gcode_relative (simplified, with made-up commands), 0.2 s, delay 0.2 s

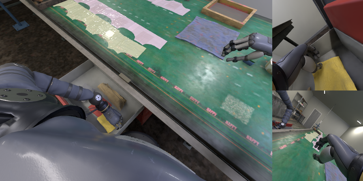R 567 -197 1011, 6 57 -82, 8 82 57, 21, tips 15 29 124, 23 65 125, 6 65 125, -10 40 66, -21 39 60. L 191 191 625, -7 -20 -98, 34 92 -21, 21, tips 15 -29 124, 23 -66 125, 6 -64 125, -10 -40 66, -22 -39 60. Base. Head 22 62. Camera 110 25 1348, 43 18 -88, 38 -93 0

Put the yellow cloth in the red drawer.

T2 G91 G1 X2.4 Y3.4 Z10.8 A0.6 B-0.3 C0.0 S24.4
